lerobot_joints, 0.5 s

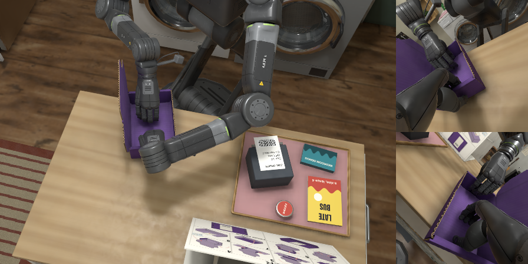R joints 37 8 -66 105 22 -78 27, 358 116 844, -1 -2 -100, 67 74 -2, 41, tips 15 19 124, 21 75 125, 4 75 125, -12 75 122, -28 77 109. L joints 53 37 -50 67 94 -101 -103, 455 246 857, -1 -1 -100, 60 80 -1, 4, tips 15 -40 123, 20 -59 126, 4 -60 126, -13 -61 121, -28 -62 109. Torso joints 332. Base. Camera 800 676 1988, -38 -31 -87, -70 71 5
{"right_j1.pos": 37.5, "right_j2.pos": 7.6, "right_j3.pos": -66.5, "right_j4.pos": 104.6, "right_j5.pos": 22.2, "right_j6.pos": -77.7, "right_j7.pos": 26.8, "right_grip.pos": 43, "right_thumb_x.pos": 14.9, "right_thumb_y.pos": 18.8, "right_thumb_z.pos": 124.4, "right_index_x.pos": 21.0, "right_index_y.pos": 74.6, "right_index_z.pos": 125.3, "right_middle_x.pos": 3.7, "right_middle_y.pos": 74.5, "right_middle_z.pos": 125.4, "right_ring_x.pos": -12.4, "right_ring_y.pos": 74.8, "right_ring_z.pos": 121.8, "right_little_x.pos": -28.0, "right_little_y.pos": 76.7, "right_little_z.pos": 108.8, "left_j1.pos": 53.4, "left_j2.pos": 36.7, "left_j3.pos": -50.2, "left_j4.pos": 67.1, "left_j5.pos": 93.8, "left_j6.pos": -101.2, "left_j7.pos": -103.3, "left_grip.pos": 4, "left_thumb_x.pos": 15.2, "left_thumb_y.pos": -40.0, "left_thumb_z.pos": 123.1, "left_index_x.pos": 20.4, "left_index_y.pos": -58.7, "left_index_z.pos": 125.9, "left_middle_x.pos": 4.1, "left_middle_y.pos": -59.9, "left_middle_z.pos": 126.1, "left_ring_x.pos": -12.7, "left_ring_y.pos": -61.4, "left_ring_z.pos": 121.3, "left_little_x.pos": -27.6, "left_little_y.pos": -61.6, "left_little_z.pos": 109.5, "t1.pos": 332.2, "forward.pos": 0.0, "left.pos": 0.0, "turn_left.pos": 0.0}

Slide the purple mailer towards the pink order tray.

{"right_j1.pos": 36.8, "right_j2.pos": 8.5, "right_j3.pos": -66.6, "right_j4.pos": 105.8, "right_j5.pos": 21.6, "right_j6.pos": -77.0, "right_j7.pos": 26.9, "right_grip.pos": 55, "right_thumb_x.pos": 14.1, "right_thumb_y.pos": 6.6, "right_thumb_z.pos": 124.1, "right_index_x.pos": 21.3, "right_index_y.pos": 74.7, "right_index_z.pos": 126.0, "right_middle_x.pos": 3.6, "right_middle_y.pos": 75.1, "right_middle_z.pos": 126.1, "right_ring_x.pos": -12.3, "right_ring_y.pos": 74.3, "right_ring_z.pos": 122.0, "right_little_x.pos": -28.0, "right_little_y.pos": 76.7, "right_little_z.pos": 108.8, "left_j1.pos": 53.7, "left_j2.pos": 36.6, "left_j3.pos": -50.2, "left_j4.pos": 66.1, "left_j5.pos": 93.3, "left_j6.pos": -101.0, "left_j7.pos": -103.4, "left_grip.pos": 0, "left_thumb_x.pos": 16.2, "left_thumb_y.pos": -52.0, "left_thumb_z.pos": 118.1, "left_index_x.pos": 19.8, "left_index_y.pos": -43.1, "left_index_z.pos": 119.8, "left_middle_x.pos": 4.6, "left_middle_y.pos": -50.1, "left_middle_z.pos": 121.9, "left_ring_x.pos": -12.5, "left_ring_y.pos": -58.8, "left_ring_z.pos": 120.5, "left_little_x.pos": -26.6, "left_little_y.pos": -57.6, "left_little_z.pos": 108.5, "t1.pos": 332.2, "forward.pos": -23.8, "left.pos": 16.1, "turn_left.pos": 13.8}
